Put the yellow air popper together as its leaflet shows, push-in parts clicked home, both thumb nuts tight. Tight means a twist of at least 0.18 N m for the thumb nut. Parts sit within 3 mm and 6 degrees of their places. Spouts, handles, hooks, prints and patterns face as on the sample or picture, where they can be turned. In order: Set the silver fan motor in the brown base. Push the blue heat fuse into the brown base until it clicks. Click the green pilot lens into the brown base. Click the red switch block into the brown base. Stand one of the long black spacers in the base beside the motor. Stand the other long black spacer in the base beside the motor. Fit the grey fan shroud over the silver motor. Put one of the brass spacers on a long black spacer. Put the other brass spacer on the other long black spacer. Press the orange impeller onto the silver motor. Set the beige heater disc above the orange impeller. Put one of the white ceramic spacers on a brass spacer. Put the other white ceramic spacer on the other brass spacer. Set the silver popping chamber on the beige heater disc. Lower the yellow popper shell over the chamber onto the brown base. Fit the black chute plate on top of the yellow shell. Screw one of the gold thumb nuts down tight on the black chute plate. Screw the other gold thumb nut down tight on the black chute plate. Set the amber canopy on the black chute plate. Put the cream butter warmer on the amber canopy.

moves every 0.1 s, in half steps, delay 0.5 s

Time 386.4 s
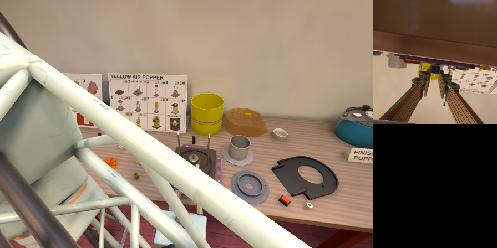C539 R502627338515505599401500515022e450514280

hold
R502510501
R502516501
R501516503
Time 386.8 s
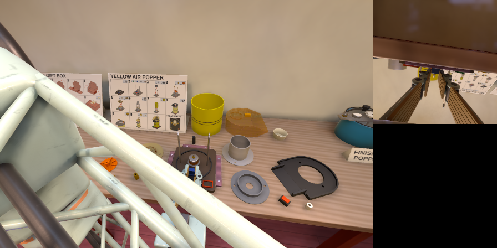C539 R502628338515505599401500515022e450516280

hold
hold
R502504501
R502502501
hold
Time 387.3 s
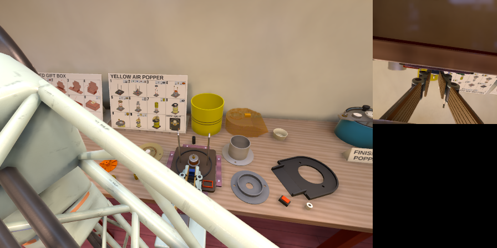C539 R502629338515504599401499515022e450518281

R502502501498500499511
hold
hold
hold
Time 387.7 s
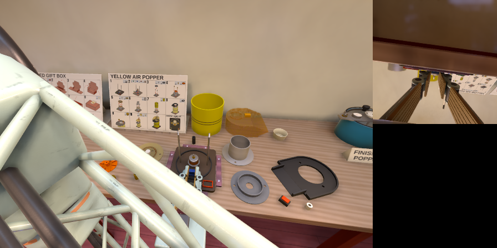C539 R502629338515505599401499515022e450517281

hold
hold
hold
R498484499500502500500
